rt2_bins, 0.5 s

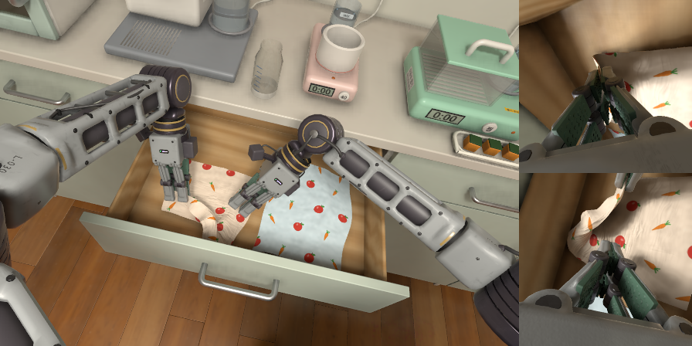R 506 322 737, -39 52 -76, 89 0 -46, 0. L 503 466 731, -45 -17 -88, 89 -1 -46, 3. Camera 188 304 1354, 55 -1 -83, 18 -98 13

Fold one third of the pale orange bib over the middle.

0 130 133 126 125 99 128 246 128 128 128 128 128 128 242
